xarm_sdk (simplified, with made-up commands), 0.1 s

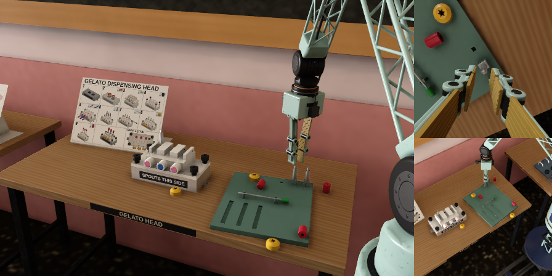R 363 -630 133, 0 0 -100, -59 -81 0, 26. Base. Camera 206 712 765, 32 -86 -40, -93 -36 2
arm.set_servo_cartesian([363.3, -630.0, 133.2, 180.0, 0.0, -36.1])
arm.set_gripper_position(127)
base.move(0.0, 0.0, 0.0)

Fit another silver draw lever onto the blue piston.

arm.set_servo_cartesian([362.8, -631.6, 113.0, 180.0, 0.0, -36.1])
base.move(0.1, 0.0, 0.0)
